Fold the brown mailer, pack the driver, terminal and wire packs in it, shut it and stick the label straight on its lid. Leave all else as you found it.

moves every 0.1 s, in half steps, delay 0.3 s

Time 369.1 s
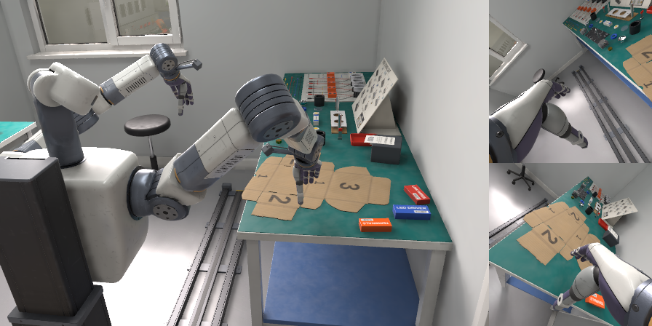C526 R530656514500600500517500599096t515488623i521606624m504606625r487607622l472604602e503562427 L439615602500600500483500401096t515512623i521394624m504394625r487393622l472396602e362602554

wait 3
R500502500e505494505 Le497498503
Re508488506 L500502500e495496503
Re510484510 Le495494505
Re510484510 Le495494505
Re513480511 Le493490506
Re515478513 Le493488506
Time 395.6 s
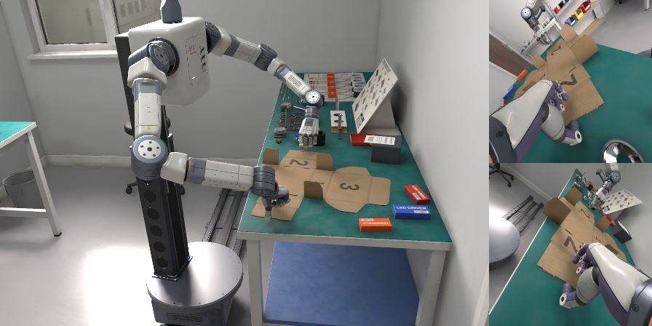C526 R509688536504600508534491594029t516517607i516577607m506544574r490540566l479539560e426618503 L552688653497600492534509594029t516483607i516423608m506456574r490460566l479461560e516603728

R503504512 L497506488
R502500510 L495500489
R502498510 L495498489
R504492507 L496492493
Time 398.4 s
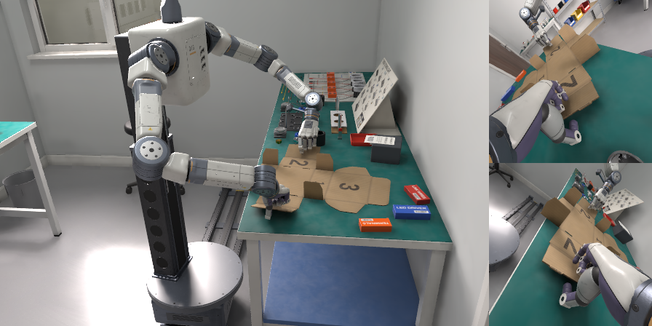C526 R510689539503600508535491593028t516517607i516577607m506544574r490540566l479539560e427619504 L551689649497600492535509593028t516483607i516423608m506456574r490460566l479461560e516605727

R517470556 L478470448t500499500e513492487
R517476545 L483476455e513492487
R515476540 L487476460
R512470532 L488472468
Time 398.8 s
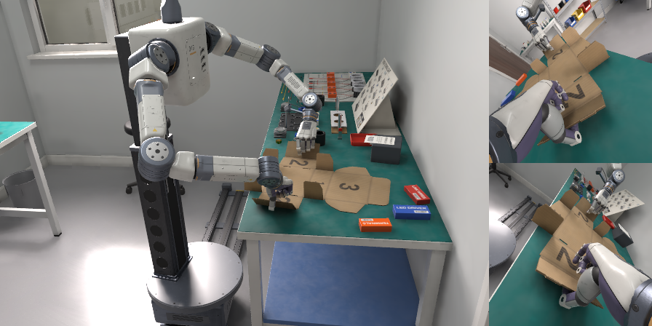C526 R514686549503600508535491593029t516516607i516577607m506544574r490540566l479539560e430621505 L547686639497600492535508593029t516484607i516423608m506456574r490460566l479461560e519603724

R508464527 L490464474
R508458525t499502499 L490458476
R508456527t499504499r500499500 L490456474t500496498
R509456531 L489456472t499496498
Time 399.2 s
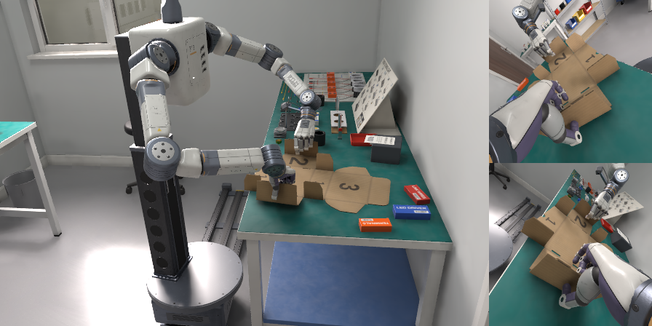C526 R517681556503600508535492593031t517515607i516577607m506544574r490540566l479539560e433621506 L544681632497600492535508593031t516485608i516423608m506456574r490459566l479461560e522602722

R509462529 L489462472t499495498r500501499
R507476521t500504498 L491476479t499496498
R503492505t500504498 L497492495t499497498
R494512481r499500501 L506512519
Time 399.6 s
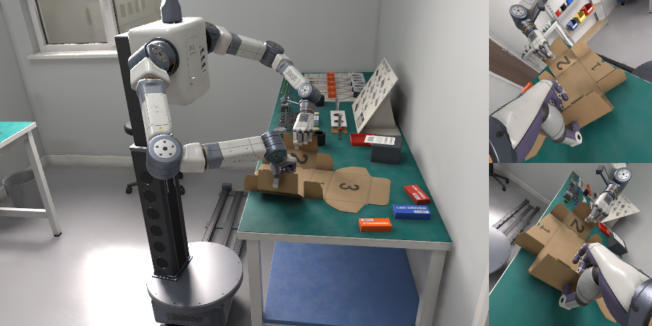C526 R518672561503600507535492593031t516515607i516577607m506544574r490541566l479539560e436619505 L543672627498600492535508593030t516485608i516423608m506456574r490459566l479461560e523598721

R487526460 L515526540r500501501
R481530445e470488484 L521530555e483502524
R480524441t499499500e469484482 L520524559t500501500e483496526
R478508441r501500500 L522506559r500499500
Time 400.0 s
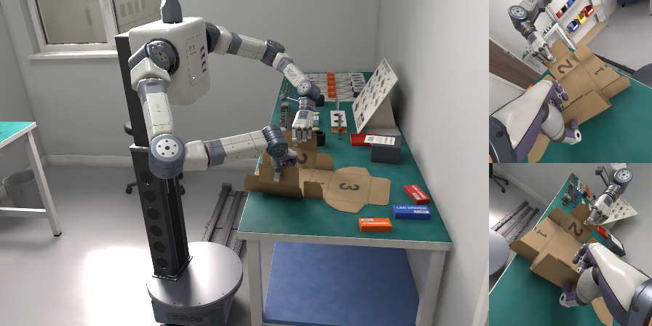C526 R519670562503600508534491593027t516518606i516577607m506544574r490540566l479539560e436619505 L542670626497600492535508593027t516482606i516423608m506456574r490460565l479461560e523598721

R480486449t500498501 L518488551t500502501
R488458464t501498501 L512460536t500502501
R493442479 L507442521
R498454492 L504452507
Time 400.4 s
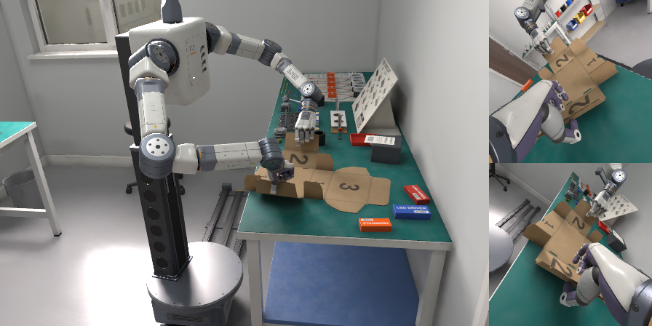C526 R515674551503600508535491593026t515519606i516577607m506544574r490540567l479539560e430616502 L546674637497600492535509593027t516481606i516423608m506456574r490460566l479461560e520598726

hold
R500498500
hold
hold
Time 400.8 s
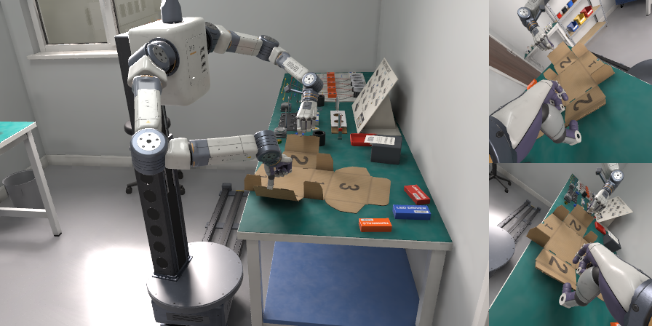C526 R513665546503600508535491593028t516517607i516577607m506544574r490540566l479539560e428611499 L548665642497600492535509593029t516483607i516423608m506456574r490460566l479461560e518593731

R494500510497500497500t500506499i500495500 L495498489
R488498519496500493500 L490496476500500498500
R479498534493500487500t500505500 L481494455501500496500
R473496545490502482500i500495500 L474494438503500493500e522498472
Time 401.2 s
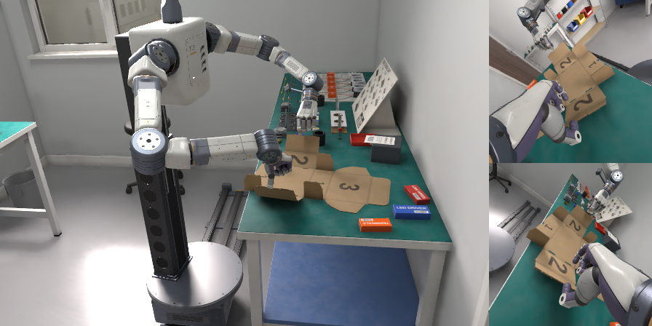C526 R513665546503600508535491593028t516517607i516577607m506544574r490540566l479539560e428611499 L548665642497600492535509593029t516483607i516423608m506456574r490460566l479461560e518593731

R464496559486502476500 L467492419503500493500e530498460
R458494569485502473500t500499500i500497500 L462492408502500491500e535500449
R456494576485500473500t501502499i501496499m500500499r500500499l500500499 L461490402502498491500
R456492576485500471500t501502500i500499500m501500500l500499500 L459490403502498491500
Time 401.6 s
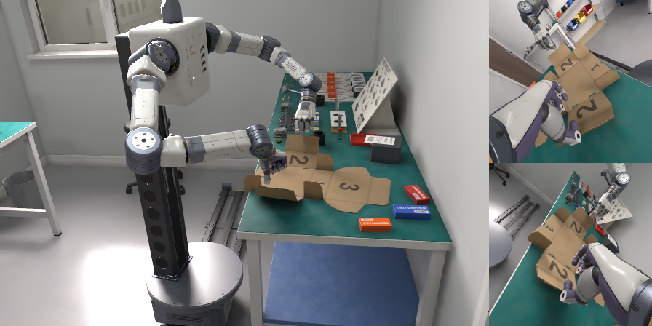C526 R510664551511599503534493594020t516523606i517572607m506544574r490540566l479539560e423610498 L545664634499600493535507593029t516483607i516423608m506456574r490460566l479461560e521594728

R459496571485500473500t500503499i500497499l500500499 L462494406503500493500
R461500564486502475500t500501500i500502500m500500501l500500501 L466504413503500493500
R472506549489502480500 L473522434503500493500
R479512536493500485500i500502501 L481540453
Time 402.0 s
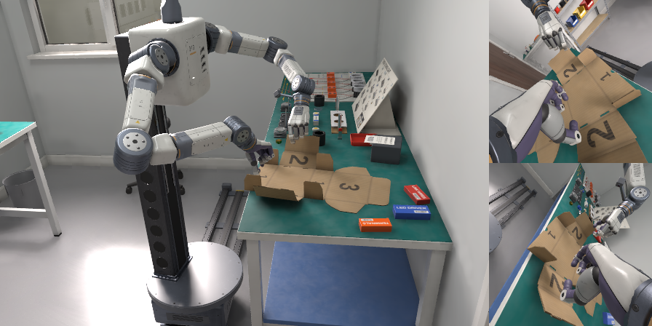C526 R502663565529595492534497594016t517524606i517567607m506544573r490540566l479539559e416611498 L538662616505600495535503594029t516483607i516423608m506456574r490460566l479461560e528594716

R490520521494500491500 L490562474e500528465
R496528509 L495576489500500498500e494532475
R498530502 L500576498
R500526500 L500566500
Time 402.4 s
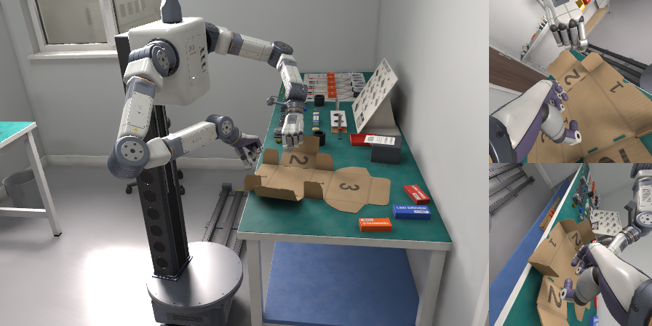C526 R496664576542589485535499594016t517525606i517569607m506544574r490540566l478539560e411618503 L532666602509600496535500594029t516483607i516423608m506456574r490460566l479461560e532598704

R500518498 L500548500
R500512500 L498532500
L500514500
hold
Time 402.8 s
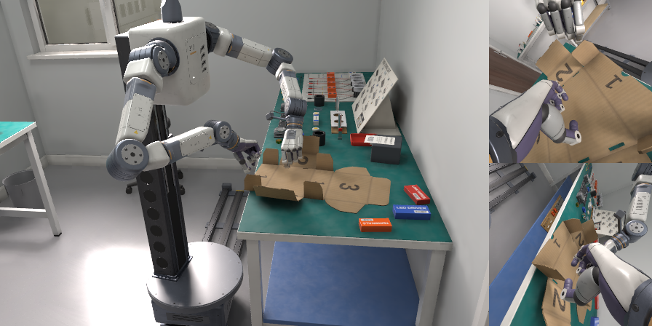C526 R496669577544588484535500594016t517525606i517569608m506544574r490540566l478539560e410620505 L531680600510599496535500594029t516483607i516423608m506456574r490460566l479461560e530604700

hold
L500500500
hold
R500504498 L500506500
R500508498 L500514500
R500516498 L498524500
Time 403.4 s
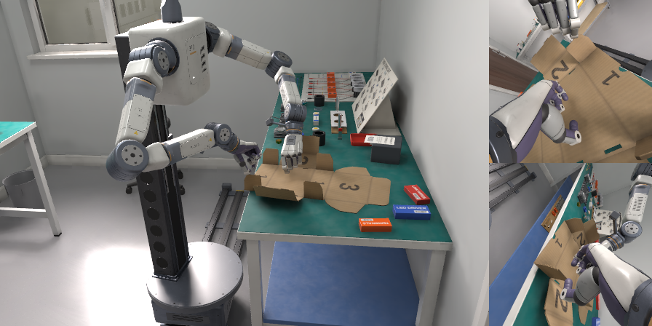C526 R496670577544588484535500594016t517525606i517569608m506544574r490540566l478539560e410620505 L531684600510599496535500594029t516483607i516423608m506456574r490460566l479461560e529606699

R498524500 L498536500
R498530502 L500538498
R498530500 L500530498
R500524500 L500518500
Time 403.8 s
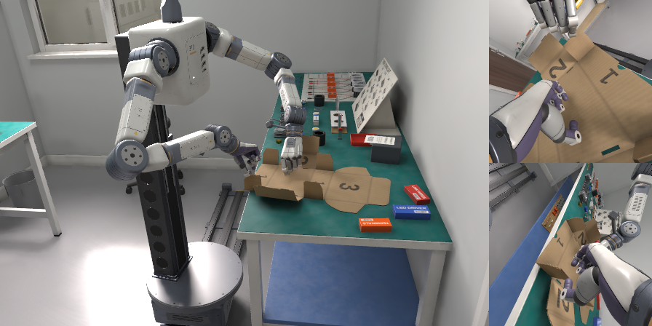C526 R496673577544588483535500594016t517525606i517569608m506544574r490540566l478539560e409621505 L531688600510599496535500594029t516483607i516423608m506456574r490460566l479461560e529608699

R502518500 L500514502
R502512500 L500516502
hold
R502504498 Lt501501500
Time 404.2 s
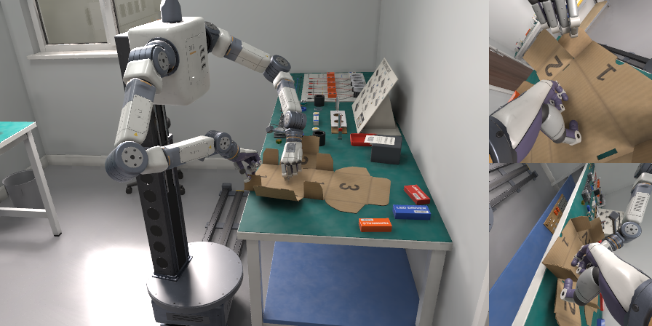C526 R495678577544588484535500594016t517525606i517569608m506544574r490540566l478539560e409622507 L531692600510599496535500594028t515483607i516423607m506456574r490460566l479461560e527610697

Li500499502
hold
hold
hold
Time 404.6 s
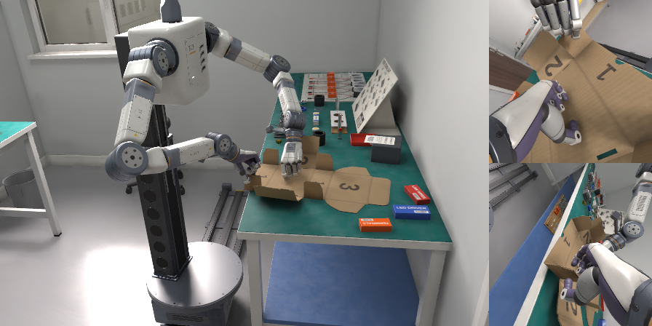C526 R495679577544588484535500594016t517525606i517569608m506544574r490540566l478539560e408623507 L531692600510599496535500594028t516483607i516423607m506456574r490460566l479461560e527611697

R504500499 Li499498502
R506500499
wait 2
Li499497503
hold
Rt500505500i500495500 Lt502501500
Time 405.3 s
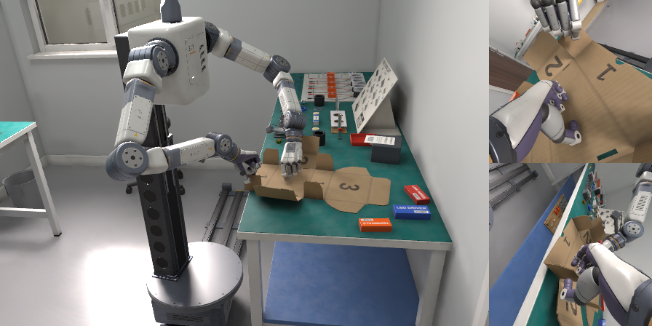C526 R496679577544588483535500594016t517525606i517569608m506544574r490540566l478539560e409623507 L531692600510599496535501594028t516483607i516424607m506456574r490460566l479461560e527611697

hold
Ri500495500 Li499496503
Ri501495500
Ri501495500
Rt501501500i501495500
Rt500503500i500495500 Li499495503
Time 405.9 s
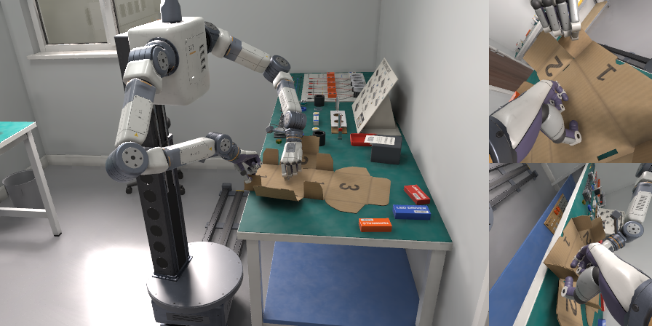C526 R496679577544588483535500594009t517530606i518564608m506543574r490540566l478539560e409623507 L531692600510599495535501594028t516484607i516424607m506456574r490460566l479461560e527611697

Rt500504500i500495500
Rt500504500i500495500
Rt500503500i501494499
Rt500503500i501495499 Lt502500500i498494503
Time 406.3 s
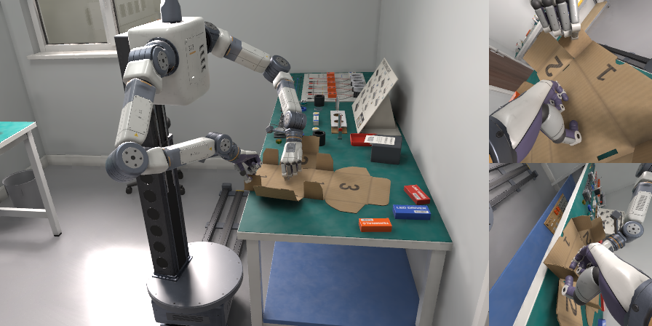C526 R496679577544588484535500594004t517532606i518558608m506543574r490540566l478539560e409623507 L531692600510599495535501594028t516484607i516424607m506456574r490460566l479461560e527611697

Rt500503500
Rt500503500i500498500
Rt500502498i500497498l500500499
Rt502510494i502489493m500500497r500501498l500500497
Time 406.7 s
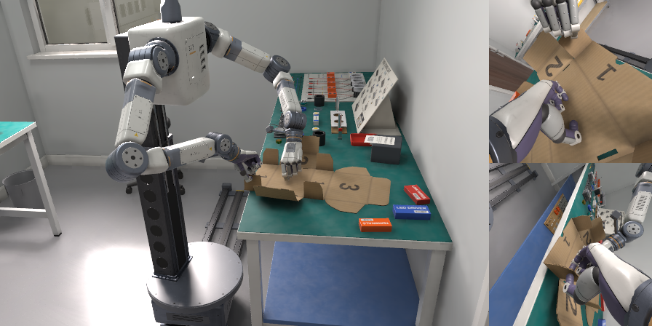C526 R496679577544588483535500594000t517536606i519552608m506543574r490540566l478539560e409623507 L531692600510599495535501594028t516483607i516423607m506456574r490460566l479461560e527611697

Rt503517488i504483487r500500497l501500497 Li498494503
Rt503519487i504481485m500500497
R507500496503500505500t503521487i505481485m500500497r500500497l501501497 Li498493503
R516498496505500513500m500500497r500500497
R525494492508500525500m500500497
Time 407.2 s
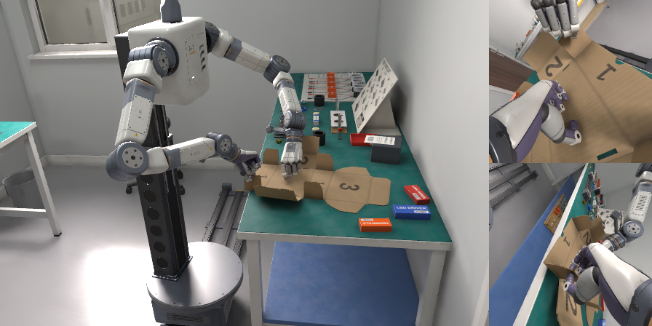C526 R496679577544588484535500594000t518537606i519551607m506544572r490541564l478539558e409623507 L531692600510599495535501594028t516483607i516423607m506456574r490460566l479461560e527611697

R533494490510500533500i505480484m500500497r499500497l500500498 Lt502501501i498493504
R538494485512500536500
R540496485512500534500m500500497r500501497l500500498
R541500482508500525500 Lt502502500
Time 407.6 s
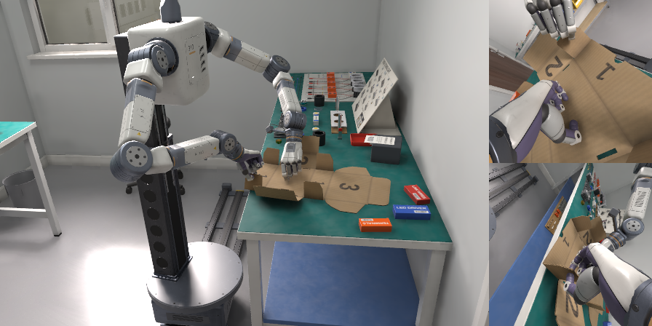C526 R497678577537592487535500594000t518538606i519551608m506544569r491540561l479540555e414622506 L531692600510599495535501594028t516483607i516423607m506456574r490460566l479461560e527611697

R541504482506500515500m500500497r500501498l500501498
R539508483
R539510483
R538514485m500501499r500501499l500501499
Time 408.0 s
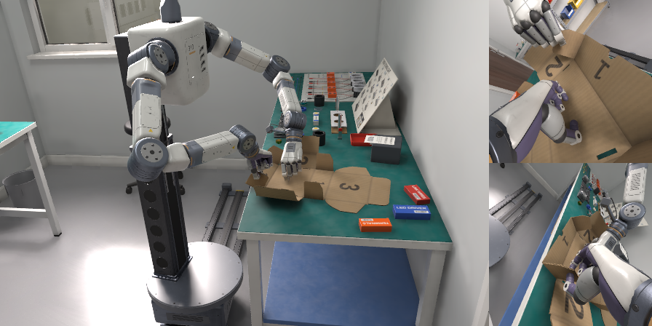C526 R502677575516599494534500594000t518537606i519551608m506544565r490541558l479540553e425621505 L531692600510599495535501594028t516483607i516423607m506456574r490460566l479461560e527611697

R537518483
R536520486 Li498492503
R534522486 Lt501501500
R530526487
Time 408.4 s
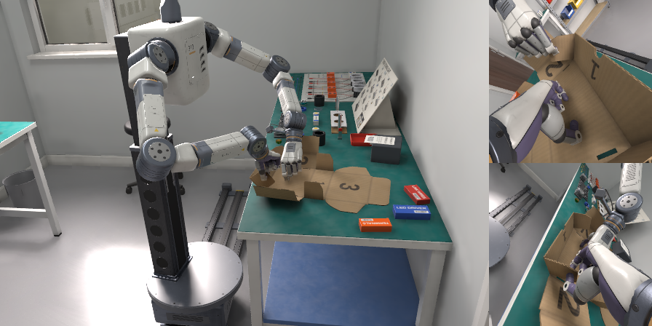C526 R509678573513599496534499594000t518537606i519551608m506544563r490541557l478541551e430621506 L531692600510599495535501594029t517484607i516423608m506456574r490460566l479461560e527611697

R526528488 Lt500501500
R517518492
R503506497
R486490503
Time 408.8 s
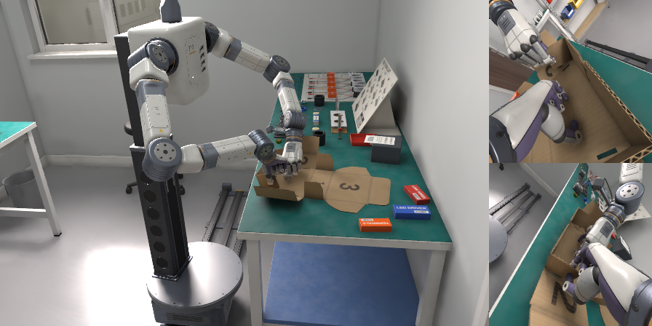C526 R514681571513599496534499594000t519537606i519551608m506545562r490542556l478542551e434623508 L531692600510599495535501594029t517483607i516423608m506456574r490460566l479461560e527611697

R471478509
R468478512
R474484510
R487494505t501521485r499501500 Lt499502500
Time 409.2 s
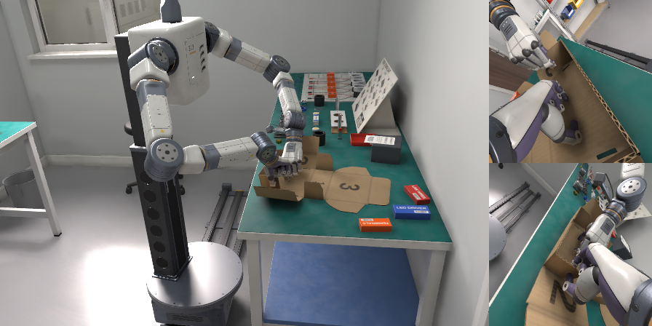C526 R515681571513599496534500594000t519537607i519551608m506545562r490542556l478542551e434623508 L531692600510599495535501594029t517483607i516423608m506456574r490460566l479461560e527611697

hold
hold
hold
hold
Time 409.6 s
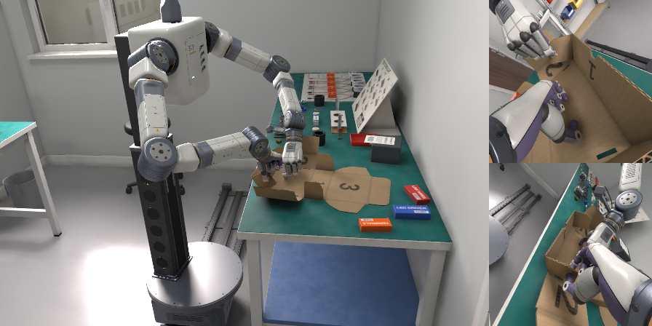C526 R509678573514599495534500594000t519537607i519551608m506545563r490542556l478542551e430621506 L531692600510599495535501594029t517483607i516423608m506456574r490460566l479461560e527611697

hold
R502502498
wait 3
Rt500512493i502490493 Li498492503
Rt500500501i500499500
Rt500498500i500502500
Rt500495500i499504500
Rt500491499i498514500m500500502r500499502l500499501
Rt498487498i497519500m500499506r500500504l501497503
Rt498492500i498514500m500499508r500499504l500499504
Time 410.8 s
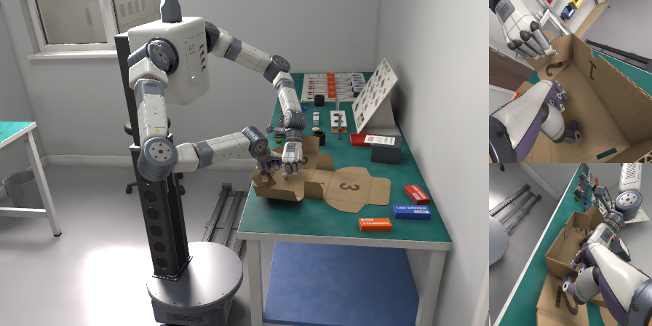C526 R509678573514599496534500594000t519536608i519551608m506545563r490543556l478542551e430621506 L531692600510599495535501594029t516483607i516423608m506456574r490460566l479461560e527611697

Rt499496500m500499507r500498506l501499503
Rm500500506r500498505l500501504
Rr500499504l501499504
R502498500t500501500l501499504
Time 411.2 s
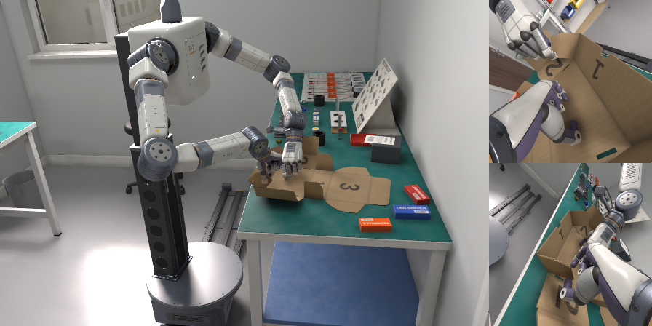C526 R509678572513599495534500594017t517524606i517568608m506544568r490542559l478540553e430621506 L531692600510599495535501594029t516483607i516423608m506456574r490460566l479461560e527611697

R502490500r500500502
R505472497
R507452496
R528448487500500502500
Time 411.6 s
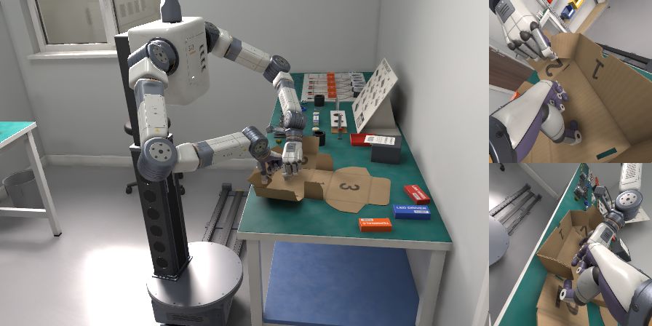C526 R509678573513599495534500594017t517524607i517569608m506544574r490540565l479539558e430621506 L531692600510599495535501594029t516483607i516423608m506456574r490460566l479461560e527611697

R558460476501500506500
R587476466502500510500
R604490462503500512500
R608500459505500511500
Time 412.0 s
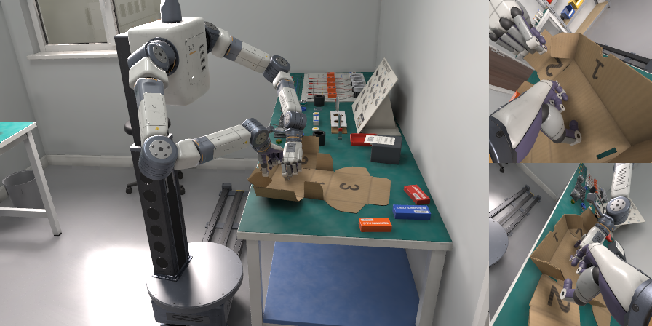C526 R511669572513599495534500594017t517525607i517569608m506544574r490540566l479539559e432619504 L531692600510599495535501594029t516484607i516422608m506456574r490460566l479461560e527611697

R602506460504500509500
R590512465504500507500
R577520470501502506500
R562524475501502506500
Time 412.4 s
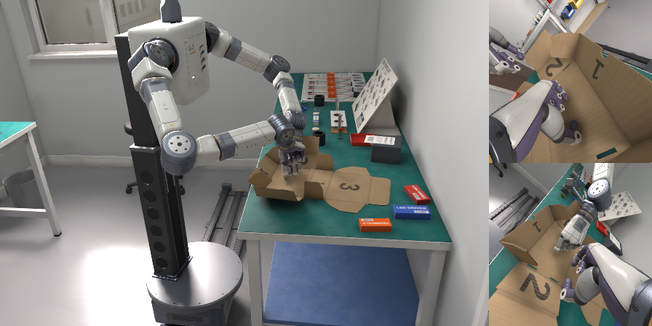C526 R529666565506600498534500594017t517525607i517569608m506544574r490540566l479539559e447618509 L531692600510599495535501594029t516484607i516422608m506456574r490460566l479461560e527611697

R547522481
R530514487500500502500
R515508493
hold
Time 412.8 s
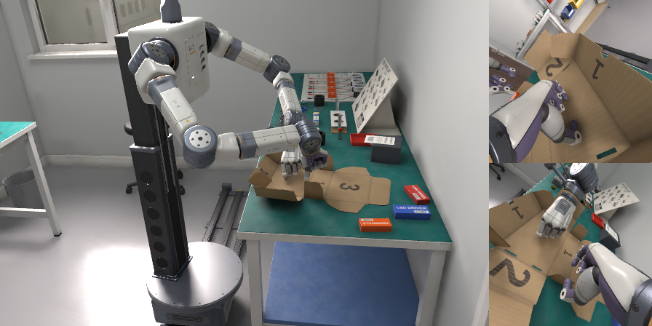C526 R545669558501600500535500594017t517525607i517570608m506544574r490540566l479539559e461618516 L531692600510599495535501594029t516484607i516422608m506456574r490460566l479461560e527611697

Li499493502
hold
hold
R503510497 Li499493503
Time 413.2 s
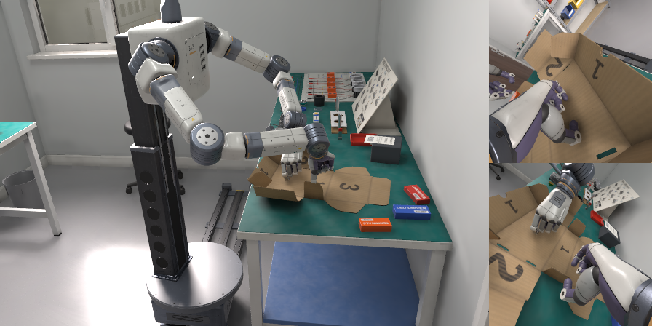C526 R548671557500600500535500594017t517525607i517570608m506544574r490540566l479539559e464617518 L531692600510599495535501594029t516484607i516422607m506456574r490460566l479461560e527611697

R503518497500498500500
R503528497 Li499494503
R503532497
R503530497
R503526497
